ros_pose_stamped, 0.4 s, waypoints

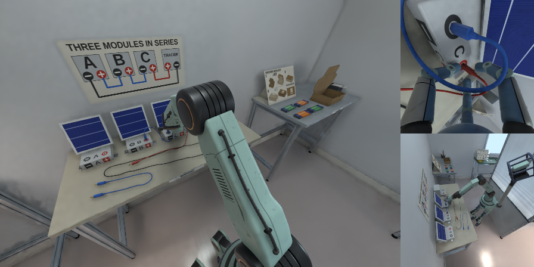R 625 -248 928, 52 -52 -68, 28 -64 71, 32, tips 0 -23 147, 22 13 147, -21 12 147. Base. Camera 38 149 1443, 54 -55 -63, -71 -70 0
pose: {position: {x: 0.6245, y: -0.2477, z: 0.9285}, orientation: {x: 0.884, y: 0.239, z: 0.198, w: 0.350}}
gripper: {position: 0.0322}
thumb: {thumb_x: 0.0000, thumb_y: -0.0229, thumb_z: 0.1465}
index: {index_x: 0.0215, index_y: 0.0130, index_z: 0.1469}
middle: {middle_x: -0.0212, middle_y: 0.0120, middle_z: 0.1470}
base: {forward: 0.0000, left: 0.0000, turn_left: 0.000}

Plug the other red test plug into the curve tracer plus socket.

pose: {position: {x: 0.6037, y: -0.2186, z: 0.9575}, orientation: {x: 0.883, y: 0.242, z: 0.197, w: 0.352}}
gripper: {position: 0.0313}
thumb: {thumb_x: 0.0000, thumb_y: -0.0236, thumb_z: 0.1470}
index: {index_x: 0.0205, index_y: 0.0121, index_z: 0.1462}
middle: {middle_x: -0.0206, middle_y: 0.0116, middle_z: 0.1470}
base: {forward: 0.0001, left: 0.0003, turn_left: 0.000}
